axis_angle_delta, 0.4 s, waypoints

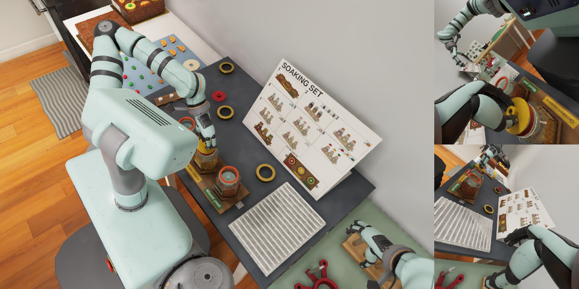R 442 -371 1053, 0 0 -100, 51 86 0, 67, tips 13 0 104, 20 79 106, 6 79 106. L 335 126 994, 0 1 -100, 2 100 1, 12, tips 12 -27 104, 20 -52 105, 6 -51 105. Base. Camera 65 -275 1745, 33 42 -84, 81 -59 2

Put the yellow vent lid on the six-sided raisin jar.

right position: 0.0 0.1 0.0; gripper: 6.7; thumb: 0.0 0.0 0.0; index: 0.0 0.0 0.0; middle: 0.0 0.1 0.0
left position: 0.2 0.1 -0.7; rotation: -0.28 0.57 0.77 0.7; gripper: 0.0; thumb: 0.0 -1.0 -0.3; index: -0.1 0.4 -0.1; middle: 0.0 0.6 -0.2
base: 0.0 -0.1 0.0
